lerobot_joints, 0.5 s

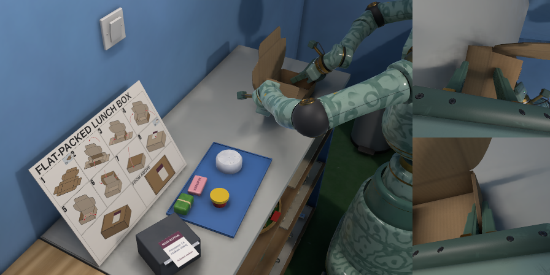R joints 66 30 -94 114 40 -101 124, 503 -93 30, 73 -1 -69, -2 -100 0, 5. L joints 80 51 -100 98 124 -26 32, 519 125 61, 27 -74 -61, -1 -64 77, 47. Torso joints 316. Base. Camera 60 1347 971, 38 -66 -64, -87 -50 0
{"right_j1.pos": 65.9, "right_j2.pos": 30.1, "right_j3.pos": -94.1, "right_j4.pos": 113.6, "right_j5.pos": 40.3, "right_j6.pos": -100.6, "right_j7.pos": 124.3, "right_grip.pos": 5, "left_j1.pos": 80.2, "left_j2.pos": 51.3, "left_j3.pos": -100.4, "left_j4.pos": 98.2, "left_j5.pos": 123.6, "left_j6.pos": -26.4, "left_j7.pos": 31.9, "left_grip.pos": 42, "t1.pos": 315.6, "forward.pos": 0.0, "left.pos": 0.0, "turn_left.pos": 0.0}

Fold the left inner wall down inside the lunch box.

{"right_j1.pos": 65.7, "right_j2.pos": 29.8, "right_j3.pos": -94.0, "right_j4.pos": 113.4, "right_j5.pos": 40.4, "right_j6.pos": -101.2, "right_j7.pos": 124.7, "right_grip.pos": 0, "left_j1.pos": 88.9, "left_j2.pos": 49.3, "left_j3.pos": -112.9, "left_j4.pos": 105.9, "left_j5.pos": 72.7, "left_j6.pos": -14.2, "left_j7.pos": 79.4, "left_grip.pos": 43, "t1.pos": 315.3, "forward.pos": 0.0, "left.pos": 0.0, "turn_left.pos": 0.0}
